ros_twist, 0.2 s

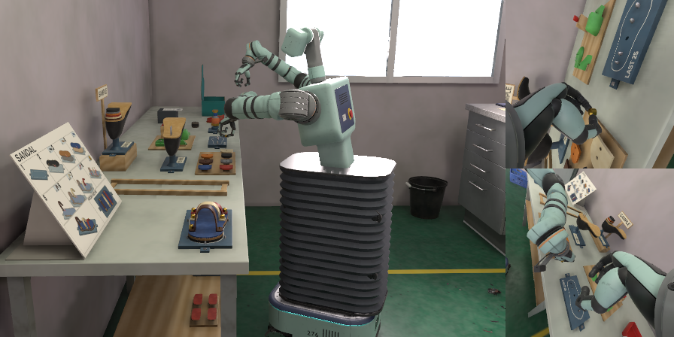R 525 -275 278, -9 4 -99, 46 89 0, 12, tips 15 22 90, 15 57 92, 5 37 62. L 532 -94 65, -6 33 -94, -98 -18 0, 3, tips 15 -28 90, 15 -49 91, 6 -37 57. Base. Camera -452 1955 548, 37 -89 -27, -92 -38 1

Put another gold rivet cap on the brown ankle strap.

right_twist: {linear: {x: 0.000, y: 0.000, z: 0.000}, angular: {x: 0.00, y: 0.00, z: 0.00}}
right_gripper: {position: 0.012}
right_thumb: {thumb_x: 0.000, thumb_y: 0.000, thumb_z: 0.000}
right_index: {index_x: 0.000, index_y: 0.000, index_z: 0.000}
right_middle: {middle_x: 0.000, middle_y: 0.000, middle_z: 0.000}
left_twist: {linear: {x: 0.003, y: 0.002, z: 0.088}, angular: {x: 0.00, y: 0.00, z: 0.00}}
left_gripper: {position: 0.000}
left_thumb: {thumb_x: 0.000, thumb_y: 0.000, thumb_z: 0.000}
left_index: {index_x: 0.000, index_y: 0.000, index_z: 0.000}
left_middle: {middle_x: 0.000, middle_y: 0.000, middle_z: 0.000}
cmd_vel: {linear: {x: 0.000, y: 0.000}, angular: {z: 0.00}}
